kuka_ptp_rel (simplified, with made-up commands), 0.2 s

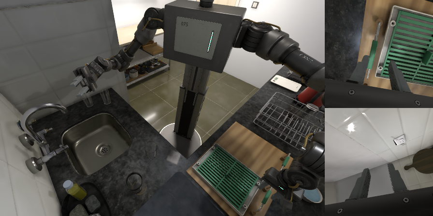R joints 12 38 0 111 -22 -3 -29, 618 -315 1256, 86 48 18, 4 28 -96, 36. L joints 83 56 -111 75 -63 3 90, 509 522 972, 0 0 -100, -35 -94 0, 40. Torso joints 916. Base. Camera 876 198 1637, -63 -31 -72, -46 89 3

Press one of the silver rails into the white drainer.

L: PTP_REL {A1 0.42, A2 -0.07, A3 -0.05, A4 -2.18, A5 -0.48, A6 1.12, A7 -1.91}
